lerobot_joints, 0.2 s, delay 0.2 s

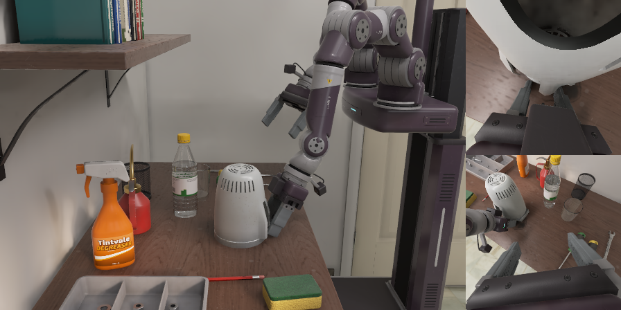R joints -60 41 2 103 80 -20 111, 398 253 973, 58 34 -74, 63 -76 15, 94. L joints 42 46 35 85 -43 -17 19, 438 471 777, 45 14 -88, 28 -96 0, 47. Torso joints 709. Camera 529 1469 1246, 0 -96 -28, -100 0 1
{"right_j1.pos": -60.3, "right_j2.pos": 41.2, "right_j3.pos": 1.9, "right_j4.pos": 102.5, "right_j5.pos": 80.2, "right_j6.pos": -19.8, "right_j7.pos": 110.9, "right_grip.pos": 100, "left_j1.pos": 42.1, "left_j2.pos": 46.2, "left_j3.pos": 35.2, "left_j4.pos": 85.3, "left_j5.pos": -43.2, "left_j6.pos": -17.1, "left_j7.pos": 18.7, "left_grip.pos": 50, "t1.pos": 708.7}

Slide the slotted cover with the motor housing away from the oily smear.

{"right_j1.pos": -60.3, "right_j2.pos": 41.2, "right_j3.pos": 1.9, "right_j4.pos": 102.5, "right_j5.pos": 80.2, "right_j6.pos": -19.8, "right_j7.pos": 110.9, "right_grip.pos": 100, "left_j1.pos": 41.8, "left_j2.pos": 47.7, "left_j3.pos": 32.8, "left_j4.pos": 85.2, "left_j5.pos": -45.7, "left_j6.pos": -16.2, "left_j7.pos": 21.5, "left_grip.pos": 50, "t1.pos": 708.6}
